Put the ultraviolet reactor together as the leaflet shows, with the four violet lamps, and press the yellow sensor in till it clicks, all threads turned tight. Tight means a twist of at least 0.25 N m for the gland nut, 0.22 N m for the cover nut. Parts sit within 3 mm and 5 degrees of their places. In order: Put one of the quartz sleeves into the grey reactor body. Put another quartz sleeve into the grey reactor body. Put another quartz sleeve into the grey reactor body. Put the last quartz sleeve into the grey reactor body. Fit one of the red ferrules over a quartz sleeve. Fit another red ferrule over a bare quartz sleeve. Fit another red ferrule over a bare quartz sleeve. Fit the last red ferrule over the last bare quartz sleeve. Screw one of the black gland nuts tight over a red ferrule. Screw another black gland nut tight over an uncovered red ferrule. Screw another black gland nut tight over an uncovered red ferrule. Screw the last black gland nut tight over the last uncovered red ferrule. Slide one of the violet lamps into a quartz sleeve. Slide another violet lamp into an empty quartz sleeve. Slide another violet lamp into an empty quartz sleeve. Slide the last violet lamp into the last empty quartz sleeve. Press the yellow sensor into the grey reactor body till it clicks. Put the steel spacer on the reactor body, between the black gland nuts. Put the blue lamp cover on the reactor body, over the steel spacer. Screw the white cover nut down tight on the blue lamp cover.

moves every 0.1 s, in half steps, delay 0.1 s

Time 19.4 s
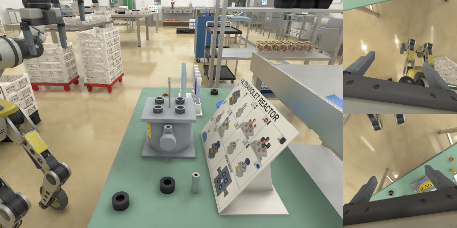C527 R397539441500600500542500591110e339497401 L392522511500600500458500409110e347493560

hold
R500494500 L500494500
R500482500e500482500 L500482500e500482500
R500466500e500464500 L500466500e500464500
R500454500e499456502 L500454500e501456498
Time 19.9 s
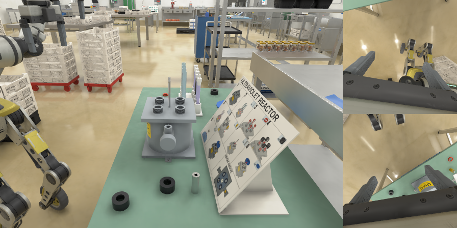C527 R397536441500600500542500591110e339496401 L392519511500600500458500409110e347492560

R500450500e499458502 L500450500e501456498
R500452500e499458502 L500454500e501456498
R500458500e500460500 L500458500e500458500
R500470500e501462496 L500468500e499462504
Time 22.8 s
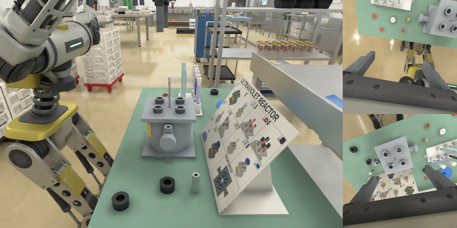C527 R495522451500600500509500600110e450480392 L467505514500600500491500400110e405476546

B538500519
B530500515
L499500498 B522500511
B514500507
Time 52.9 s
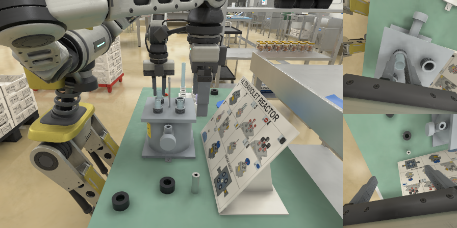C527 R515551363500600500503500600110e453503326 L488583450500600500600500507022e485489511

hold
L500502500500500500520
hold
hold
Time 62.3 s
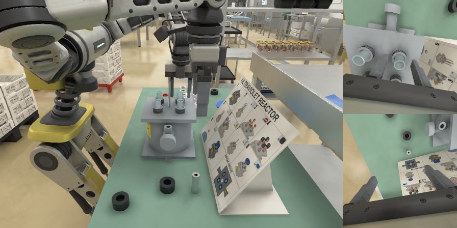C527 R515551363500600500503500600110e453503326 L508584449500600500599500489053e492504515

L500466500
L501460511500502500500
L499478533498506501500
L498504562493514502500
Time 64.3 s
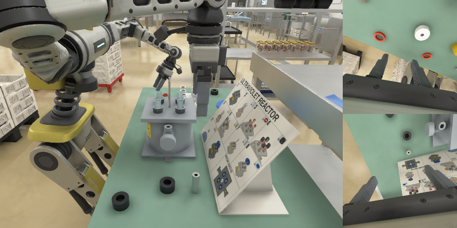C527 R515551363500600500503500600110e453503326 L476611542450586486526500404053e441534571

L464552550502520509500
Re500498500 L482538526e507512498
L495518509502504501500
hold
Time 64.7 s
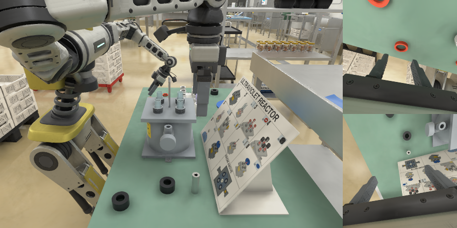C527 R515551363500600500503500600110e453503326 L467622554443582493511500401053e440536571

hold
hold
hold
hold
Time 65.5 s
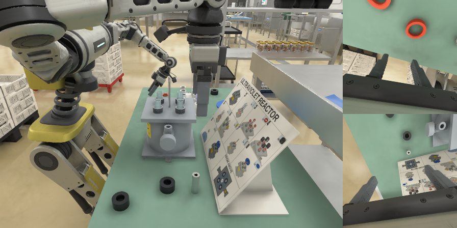C527 R515551363500600500503500600110e453503326 L468621554443582494511500401053e440537571

L560478495500488500500
L554492493500490500500
L537508496500492500500
L521526498500492500500
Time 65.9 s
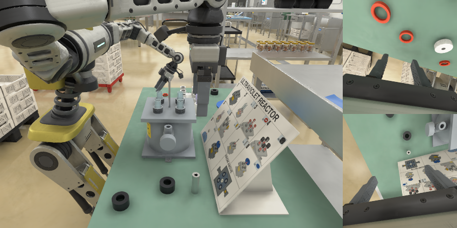C527 R515551363500600500503500600110e453503326 L479616553444582489519500402053e447536570

L511536499500494500500
L504526499
hold
hold
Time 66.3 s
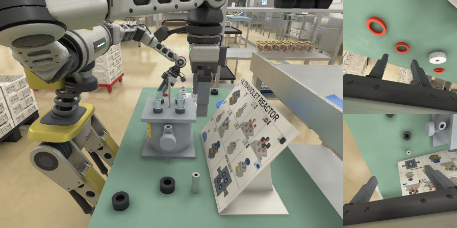C527 R515551363500600500503500600110e453503326 L482622553444582487523500403053e453538568

hold
L498514499
L496530501
L498534501
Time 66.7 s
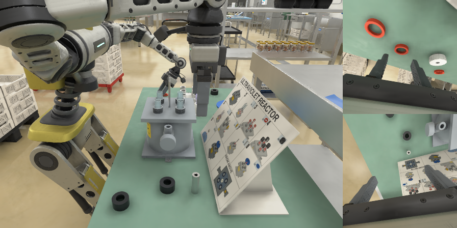C527 R515551363500600500503500600110e453503326 L482623552444582487523500403053e453539568

L500528500
L501516498
L500506500
hold
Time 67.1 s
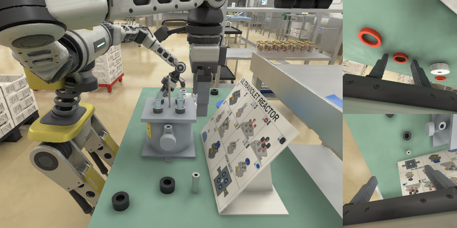C527 R515551363500600500503500600110e453503326 L482629552444582487523500403053e455541566

hold
L500500500500498500460
L500500500500498500460
L500500500500500500467
hold
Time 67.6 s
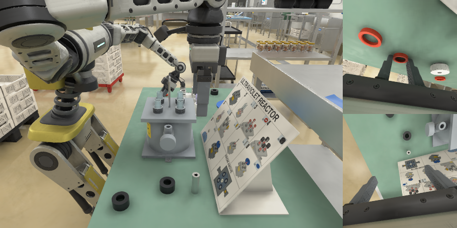C527 R515551363500600500503500600110e453503326 L482630552444582486524500403032e455541566

L500496500
L499474498
L501450490
L503430463
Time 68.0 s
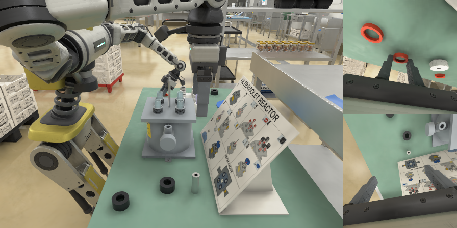C527 R515551363500600500503500600110e453503326 L482626552445582487524500403032e454540567

L502418436e485474508
L504416416
L504420403
L504426395
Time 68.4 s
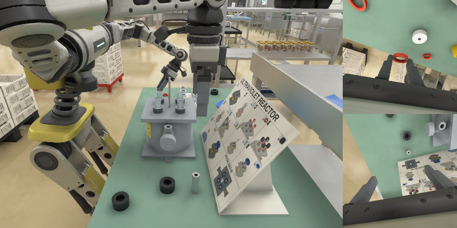C527 R515551363500600500503500600110e453503326 L482608537445582487524500403032e451535568

L505430393499496502500
L505432391498490501500e539480482
L505434387498486501500e544474478
L505436385498480499500
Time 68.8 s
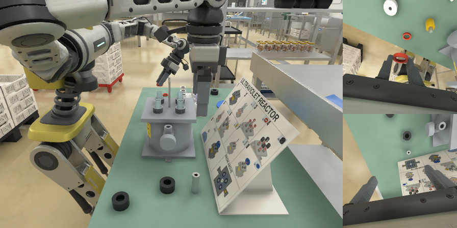C527 R515551363500600500503500600110e453502326 L483594516445582485526500404032e457532566

L508438383500476500500
L508440381498474501500
L509444379498474501500e554474460
L510450376498474499500e556468452
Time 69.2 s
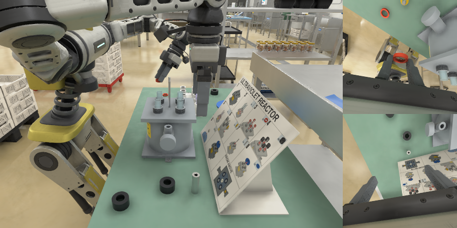C527 R515551363500600500503500600110e453503326 L485579488449582476544501410032e468526559

L509460373498474499500e559470440
L509476379498478501500e556474437
L508490388498482501500
L509500407498486499500
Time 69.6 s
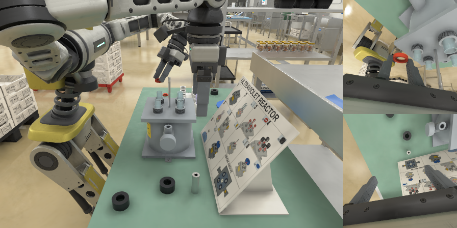C527 R515551363500600500503500600110e453503326 L486572461453582468558501419032e481520546

L506504431498490499500
L505502462
hold
hold
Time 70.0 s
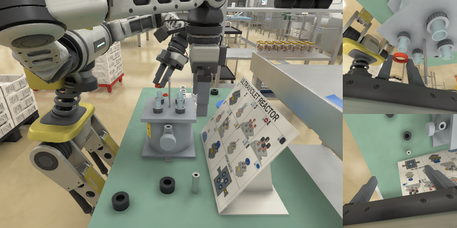C527 R515551363500600500503500600110e453503326 L487572449455582465562501422032e488519536

hold
L500522500
L498542499498500499500
L498542499
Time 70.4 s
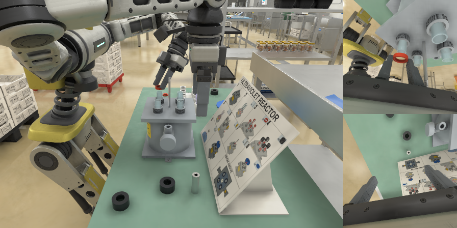C527 R515551363500600500503500600110e453503326 L487575449455582464563500422032e489520536

L500532500
L500528500
L500526500e504506493
L500516500
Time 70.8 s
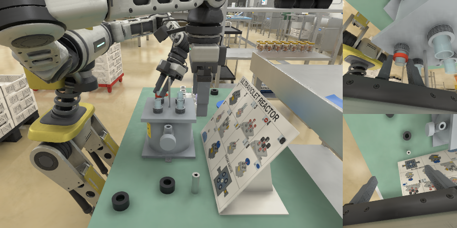C527 R515551363500600500503500600110e453503326 L487582449455582464563500422032e489524536

hold
hold
L500502500500500500521
hold
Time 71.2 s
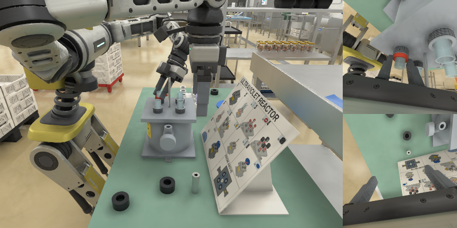C527 R515551363500600500503500600110e453503326 L487584449455582464563500422033e490524536

hold
hold
L500486500
L500462500
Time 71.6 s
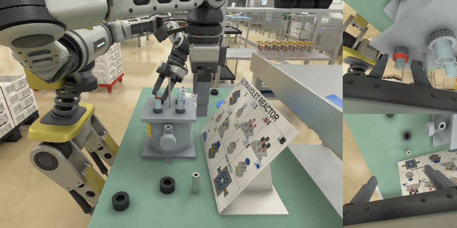C527 R515551363500600500503500600110e453503326 L487584449455582464563500422053e490524536

L499450504501500498500
L496456513502500499500
L491470531503500497500
L485484550506502493500
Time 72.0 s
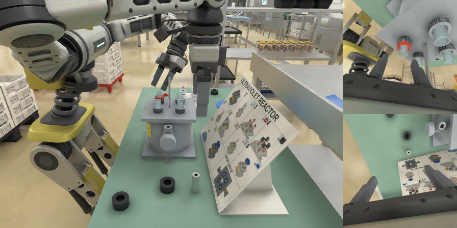C527 R515551363500600500503500600110e453503326 L486574451456583465563500422053e488520538

L482504568509502490500e460490549
L478532581510502486500e450494556
L475556591513504483500e444508561
L476570593516504480500
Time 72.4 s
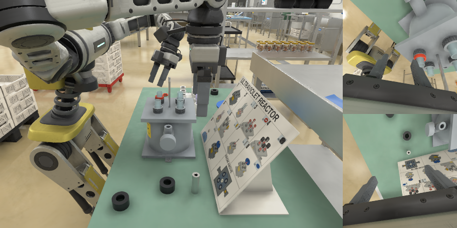C527 R515551363500600500503500600110e453503326 L482578467464589471561499421053e479518548

L479580592516504480500
L478584589516504482500
L476586587513502485500
L475588582507500490500
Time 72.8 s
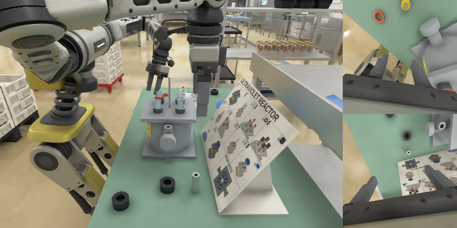C527 R515551363500600500503500600110e453503326 L477596487476596482559500419053e466525561

L477590577
L479592571
L483584558
L489566536
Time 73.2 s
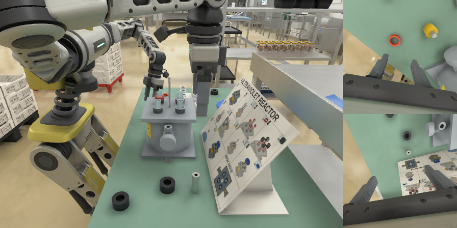C527 R515551363500600500503500600110e453503326 L472613502479596484559499420053e450534569

L495542517e494516500
L498518506e498510499
Le501504498
hold
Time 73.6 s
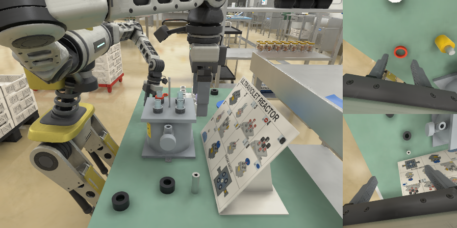C527 R515551363500600500503500600110e453503326 L471623507479597484559499419053e447537570

hold
hold
L500514500
L500530500500502500500
L500532500
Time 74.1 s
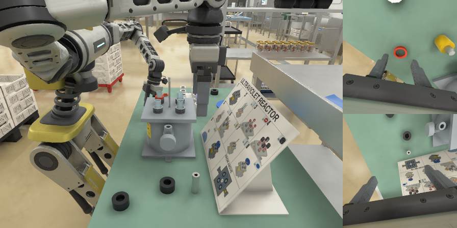C527 R515551363500600500503500600110e453503326 L471625507479597484559499420053e448537569

L498526499
L500516500
hold
hold
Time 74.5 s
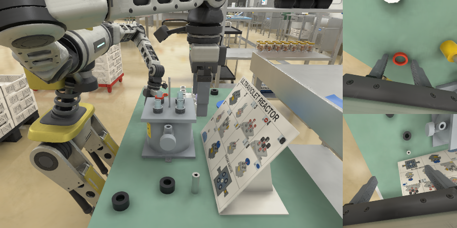C527 R515551363500600500503500600110e453503326 L471630507479597485559500419053e451539568

L501500498500500500460
L501500498500500500460
L500500500500500500461
hold
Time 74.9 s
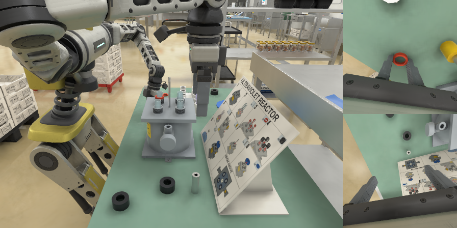C527 R515551363500600500503500600110e453503326 L471630507479597485559500419032e451539568

L500494500
L500472500
L503444497
L508416486502498501500
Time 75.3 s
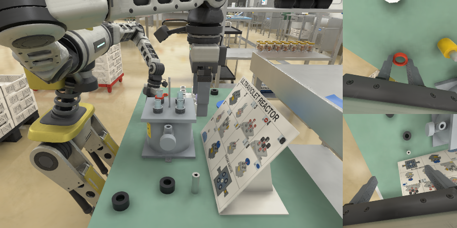C527 R515551363500600500503500600110e453503326 L471626507479597484559499419032e450538569

L517400472
L527398458
L535404446499498502500
L540410435e574460468
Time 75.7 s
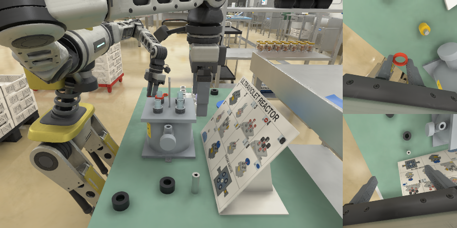C527 R515551363500600500503500600110e453503326 L475605500480597485560500420032e450534569

L544416428500498500500
L548424423500498500500
L549430419
L552434415498498499500
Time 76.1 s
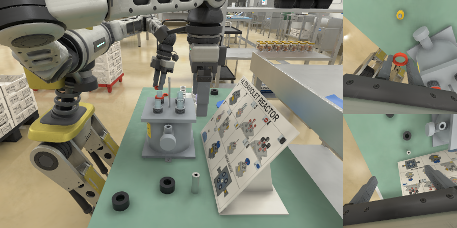C527 R515551363500600500503500600110e453503326 L485587484479597485561501421032e467525560

L555436414
L555444414500498500500e561460422
L555454414
L549476421498498499500
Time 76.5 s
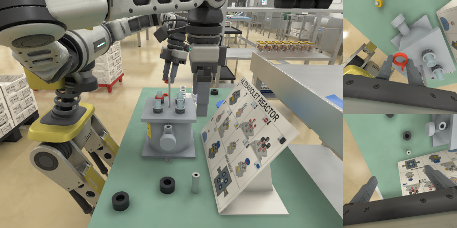C527 R515551363500600500503500600110e453503326 L497573465479597485562501421032e483517543

L541496433
L535508446
L528510456
L516508475
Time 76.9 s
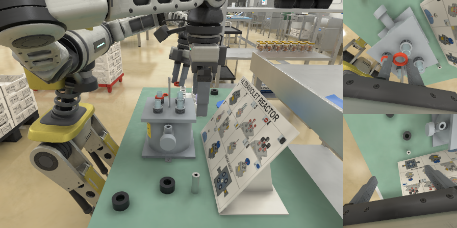C527 R515551363500600500503500600110e453503326 L506572450479597484562500422032e492516528

hold
hold
hold
L499520502
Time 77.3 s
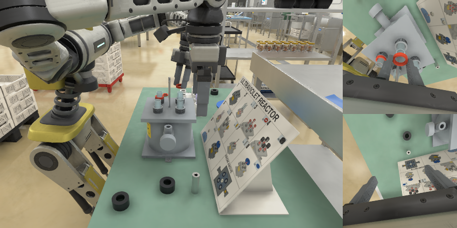C527 R515551363500600500503500600110e453503326 L507573449480597484562500422032e493516525

L499540502
L499542502
L499534502
L500528500
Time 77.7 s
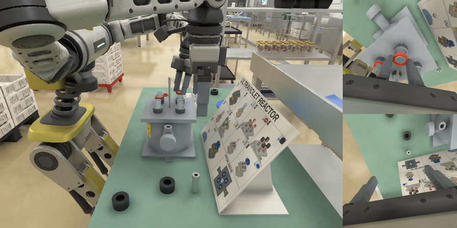C527 R515551363500600500503500600110e453503326 L507580449480597484562500422032e494519525

L500526500e504506495
L500516500
hold
hold
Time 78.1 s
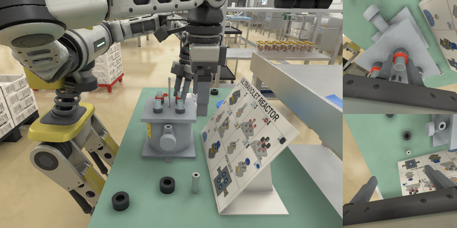C527 R515551363500600500503500600110e453502326 L507584449480597484562500422032e494521525

hold
L500502500500500500521
hold
hold
hold
